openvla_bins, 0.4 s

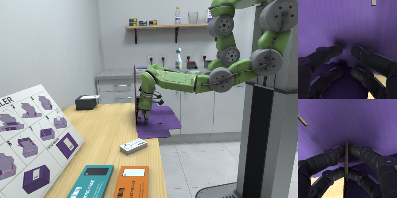R -46 60 1245, -32 87 37, -35 26 -90, 0, tips 18 -7 145, 18 5 145, -18 2 143, -18 -10 145. L -36 106 1068, -18 81 55, -2 56 -83, 11, tips 18 12 146, 18 -15 147, -18 -14 147, -18 13 147. Base. Camera 404, -4 -96 -26

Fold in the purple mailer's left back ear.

128 128 128 128 128 128 0 128 128 128 128 128 128 128 128 128 128 128 128 126 115 128 117 126 128 17 128 128 128 128 128 128 128 128 128 128 128 128 128 128 128
